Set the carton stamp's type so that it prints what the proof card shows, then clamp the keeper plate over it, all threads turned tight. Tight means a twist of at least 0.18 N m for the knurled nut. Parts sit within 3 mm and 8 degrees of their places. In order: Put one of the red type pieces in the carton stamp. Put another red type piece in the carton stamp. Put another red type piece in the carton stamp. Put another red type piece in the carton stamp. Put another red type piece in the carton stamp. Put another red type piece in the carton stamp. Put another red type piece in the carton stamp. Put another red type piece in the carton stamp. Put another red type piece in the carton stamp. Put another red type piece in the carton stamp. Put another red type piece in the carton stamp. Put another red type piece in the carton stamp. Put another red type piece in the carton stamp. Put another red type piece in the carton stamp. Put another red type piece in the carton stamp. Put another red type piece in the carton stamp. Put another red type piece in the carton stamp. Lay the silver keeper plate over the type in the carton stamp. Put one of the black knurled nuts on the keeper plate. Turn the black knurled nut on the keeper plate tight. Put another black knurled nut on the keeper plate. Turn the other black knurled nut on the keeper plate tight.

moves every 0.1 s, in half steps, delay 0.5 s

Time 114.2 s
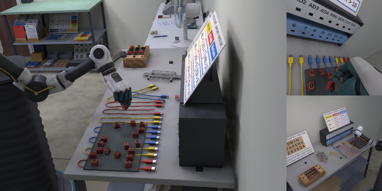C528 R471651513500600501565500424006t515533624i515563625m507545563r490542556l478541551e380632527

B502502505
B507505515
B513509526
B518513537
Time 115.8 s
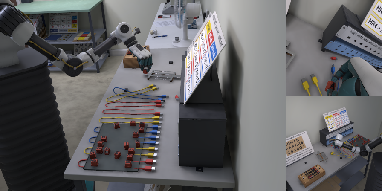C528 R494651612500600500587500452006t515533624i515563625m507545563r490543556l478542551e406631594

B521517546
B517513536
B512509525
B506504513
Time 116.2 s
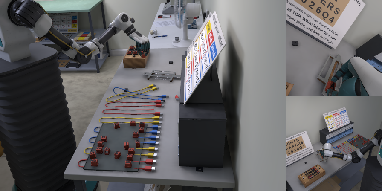C528 R490651660500600500595500469006t515533624i515563625m507545563r490543556l478542551e407631620

hold
hold
hold
hold
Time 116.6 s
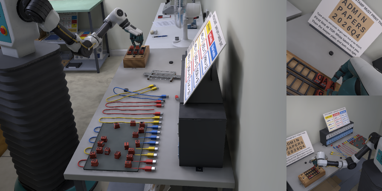C528 R481651694500600500599500484006t515533624i515563625m507545563r490543556l478542551e405631643

hold
hold
hold
hold
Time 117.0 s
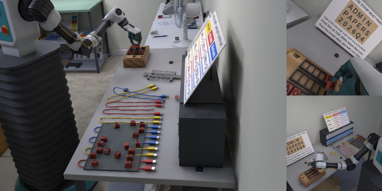C528 R479651699500600500599500486006t515533624i515563625m507545563r490543556l478542551e405631646

hold
R493512499
R488530498501502498500
R488536498
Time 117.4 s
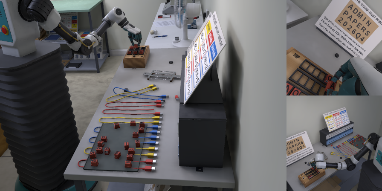C528 R479651699500600500599500486006t515533624i515563625m507545563r490543556l478542551e405631646

R493528499500502500500
R497514500
hold
hold
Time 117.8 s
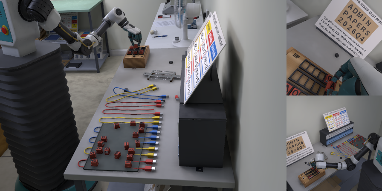C528 R479653699500600500599500486006t515533624i515563625m507545563r490543556l478542551e403632646

hold
R498500499
R498506499
R497510500
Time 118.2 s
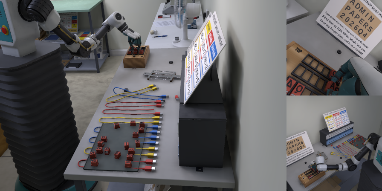C528 R478658699500600500599500484006t515533624i515563625m507545563r490543556l478542551e402633645

R496508499
R496504499
hold
hold
Rt501506498i501495499
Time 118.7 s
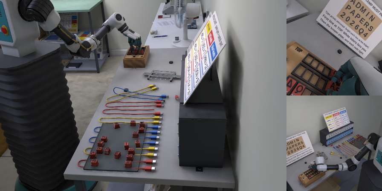C528 R478660699500600500599500484006t515532624i515563625m507545563r490543556l478542551e402634644

Rt500502500i500498500
Rt500499500i500501500
Rt500497500i500503500
Rt500497500
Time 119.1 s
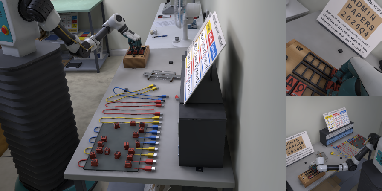C528 R478661699500600500599500484006t515533624i515563625m507545563r490543556l478542551e402634644

Ri500502500
hold
Rt500499500i500502500
R498492499
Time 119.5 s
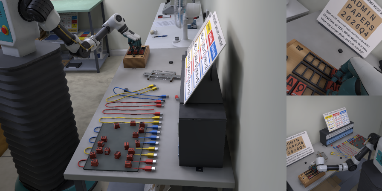C528 R478660699500600500599500484008t515531625i515564625m507545563r490543556l478542551e402634644

R498468499
R501444496500498500500
R511444483500486500500t501498500i500499500m500499504r500498503l500499503
R525462464500472500500i500499500m500499506r500497504
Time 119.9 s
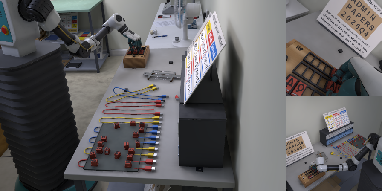C528 R478660699500600500599500484011t514529625i515566625m507545563r490543556l478542551e402634644

R544482435500452500500m499500506r500498506l501498506
R561492415500438500500m499500503l500499503
R566494406500430500500i500501500m500500502l500500503
R561494412500434500500m500500502r500500502l500500502
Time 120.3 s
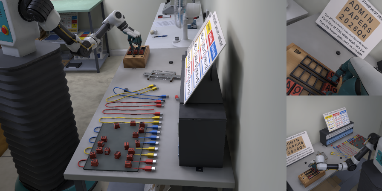C528 R478654698500600501599500486013t514528624i515567625m507545563r490543556l478542551e403633645

R544494435501448498500m500500502r500500502
R526494459501466498500m500500502r500500502
R510494482502484501500m500500502r500500502l501500501
Rm500500502
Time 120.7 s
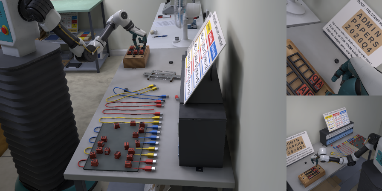C528 R490651682500600500596500527014t515526624i516567625m506544569r490540563l478540556e418636621

R498498499500500500500m500500502
R498498499l500499501
hold
hold
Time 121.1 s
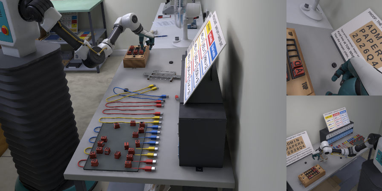C528 R497651673500600500586500552014t515527624i516568625m506544572r490540565l478540558e428631602

hold
B497498493
B491495482
B484492469
B478489458
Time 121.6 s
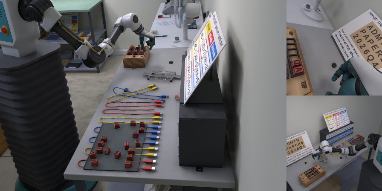C528 R497651673500600500586500552014t515527624i516568625m506544574r490540566l479539559e428631602

B473486447
B469484438
B466483431
B463482428
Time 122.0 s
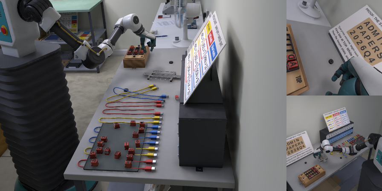C528 R499651665500600500587500548014t515527624i516568625m506544574r490540566l478539560e428631598

B462481426
B463482426
B463482427
B466483433
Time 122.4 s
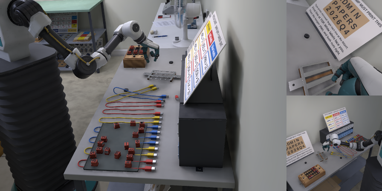C528 R502651614500600500595500530014t515527624i516568625m506544574r490540566l478539560e418631561

B469485439
B474487448
B480490460
B486492471
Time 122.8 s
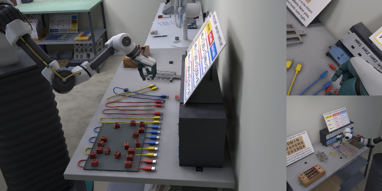C528 R493651559500600500600500508014t515527624i516568625m506544574r490540566l478539560e400631526

B492495483
hold
hold
hold
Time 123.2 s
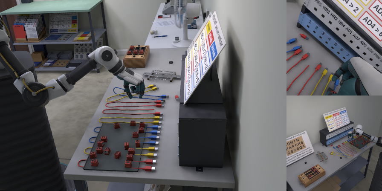C528 R479650521500600501600500492014t515527624i516568625m506544574r490540566l478539560e382631504

hold
hold
hold
hold
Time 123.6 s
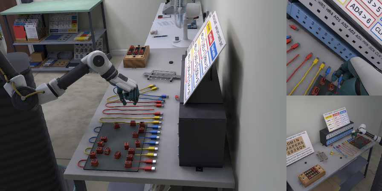C528 R476651515500600500599500489014t515527624i516568625m506544574r490540566l478539560e379631500

hold
hold
R499516502
R499540502
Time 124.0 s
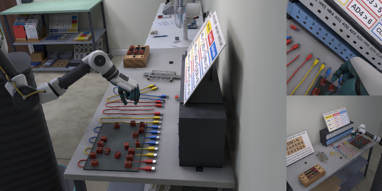C528 R477651515500600500599500489014t515527624i516568625m506544574r490540566l478539560e379631500

R500572503
R502588501500502500500
R500582503
R499562502
R499538502
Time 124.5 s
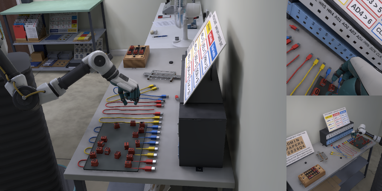C528 R477653515500600500599500489014t515527624i516568625m506544574r490540566l478539560e378632501

R497524500
hold
hold
R499496502
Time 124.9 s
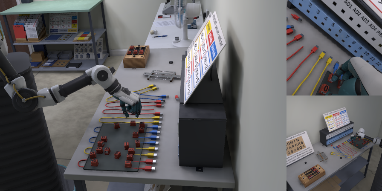C528 R477670515499600501599501489014t515527624i516568625m506544574r490540566l478539560e375636506

hold
hold
Rt500505500i500496500
hold
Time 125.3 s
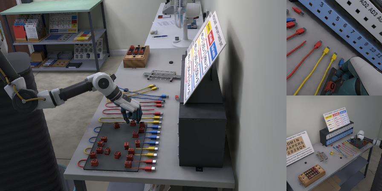C528 R477674515500600500599500488014t515527624i516568625m506544574r490540566l478539560e374637506

Rt500505500i500496500
Rt500505500i500496500
Rt499500500i500498500
Rt500504499i500496499
Rt501508497i501493497m500500497r500500497l501501498
Rt501509497i501493498
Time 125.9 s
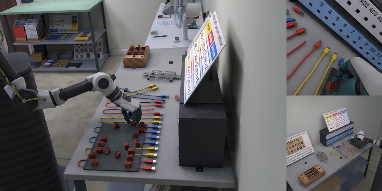C528 R477674515500600500599500488009t515530625i516565625m506544574r490540566l478539560e374637507

R499484502t501509497i501492498m500500497r500500497l501500497
R499460502m500500497r500500497l501500498
R498424509498504499500i501491498m500500497l500500498
R497392519498510499500m500500497r500500497l500500498
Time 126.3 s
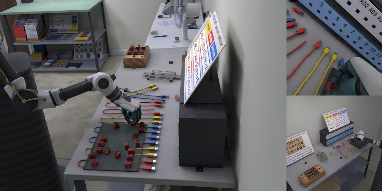C528 R477674515500600500599500488006t515532624i515563625m507544573r490540565l479539559e374637507

R498394546500528500500
R500422578502550501500m500500497r500501497l500501498
R501456608500566503500
R500480621499574502500m500500497r500501498l500501498
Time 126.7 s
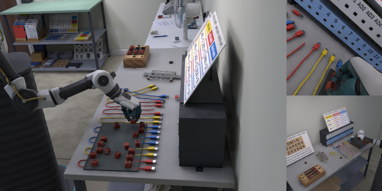C528 R477667515500600500599500487005t515533624i515563625m507544569r490540561l479540556e375636505

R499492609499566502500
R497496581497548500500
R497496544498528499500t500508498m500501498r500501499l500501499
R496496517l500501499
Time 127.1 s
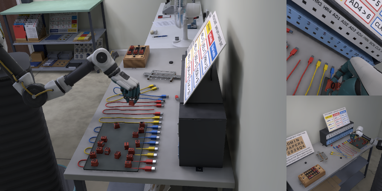C528 R477652525500600501593500464006t515533624i515563625m507544566r490540559l479540554e381636516

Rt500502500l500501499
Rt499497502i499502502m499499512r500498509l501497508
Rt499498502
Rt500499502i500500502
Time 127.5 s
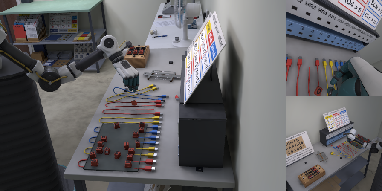C528 R478651545500600500570500429000t516540622i516555623m507544563r490541557l478541552e387632549

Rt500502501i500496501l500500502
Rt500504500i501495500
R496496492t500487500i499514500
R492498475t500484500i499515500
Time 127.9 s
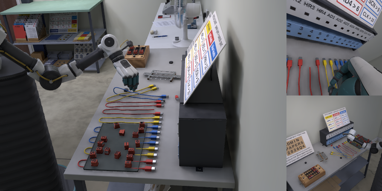C528 R478651545500600500570500428000t515539623i516556625m506543569r491540562l479539556e387632549

R485498446i498515500
R478498414t500494500i499505499
R473496389i500501499
R471496376
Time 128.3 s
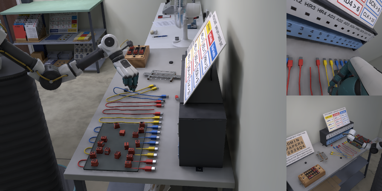C528 R478651546500600500570500428000t515540624i516554626m506544574r490540566l479539560e387632549

R471494373
R473494380
R476496401
R481496429
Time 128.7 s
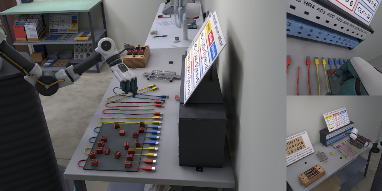C528 R474651529501600500570500428017t515524625i515569626m506544574r490540566l479539560e384635534

R488494461
hold
R498496499
hold
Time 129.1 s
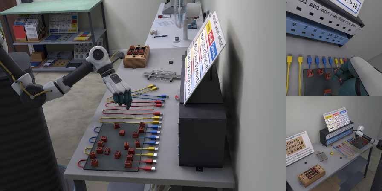C528 R469651507501600500570500428017t515524625i515569625m506544574r490540566l479539560e380635514

hold
hold
hold
R497498500
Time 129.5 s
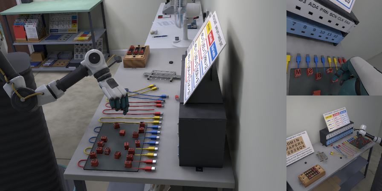C528 R468651500501600500570500429017t515524625i515569625m506544574r490540566l479539560e377632501

hold
hold
R499496502
hold
hold
